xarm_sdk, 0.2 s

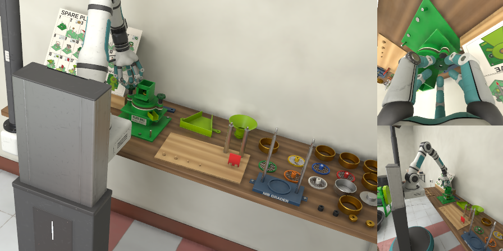R 540 76 167, 3 -31 -95, 99 -14 7, 41, tips 0 -29 146, 27 -9 146, 17 23 146, -17 23 146, -26 -9 146. Base. Camera -1106 -655 1119, 82 22 -53, 34 -93 13
arm.set_servo_cartesian([540.3, 75.9, 167.1, 175.6, 17.3, 80.9])
arm.set_gripper_position(222)
arm.move_thumb(0.0, -28.9, 146.2)
arm.move_index(27.2, -8.8, 146.4)
arm.move_middle(16.6, 22.9, 146.3)
arm.move_ring(-16.7, 23.2, 146.2)
arm.move_little(-25.8, -9.1, 146.2)
base.move(0.0, 0.0, 0.0)

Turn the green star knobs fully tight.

arm.set_servo_cartesian([539.8, 75.8, 154.1, 175.9, 17.9, 85.9])
arm.move_thumb(0.0, -28.5, 145.8)
arm.move_index(27.4, -8.3, 146.6)
arm.move_middle(16.4, 23.2, 146.1)
arm.move_ring(-16.9, 23.4, 146.3)
arm.move_little(-27.6, -8.8, 146.7)
base.move(0.2, 0.0, 0.0)
